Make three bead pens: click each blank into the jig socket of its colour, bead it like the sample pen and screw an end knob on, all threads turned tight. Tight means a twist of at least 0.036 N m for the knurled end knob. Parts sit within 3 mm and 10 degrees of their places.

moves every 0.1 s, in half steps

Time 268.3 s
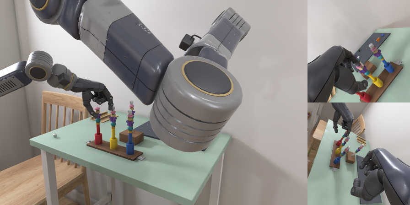C514 R514536406489598514437483576014t517527606i517567608m506544574r490540566l479539559e510516316 L457556433528594519423534446025t515481625i515426626m507457574r490460566l479460559e352552411

L491500519
L484498525
L495498528i499499500
L512500528
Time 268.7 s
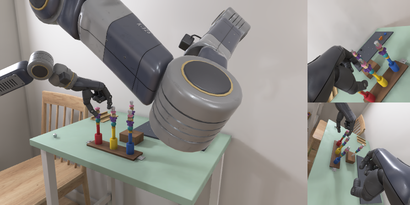C514 R514536406489598514437483576014t517527606i517567608m506544574r490540566l479539559e510516316 L455555437528594519422534447023t515481625i516430625m507457574r490460566l479460559e351552410

L524500514i499495500
L529500494
L520498474i500497500
L503498464
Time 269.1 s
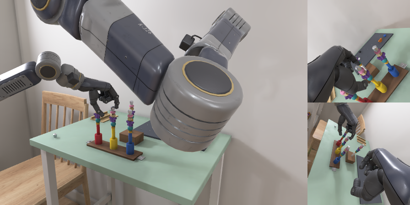C514 R514536406489598513437483576014t517527606i517567608m506544574r490540566l479539559e510516316 L461556436528594519423534446026t515481625i514423625m507457574r490460566l479460559e356553410

L482498472
L467498486i501502500
L467498507
L476500525i500502500
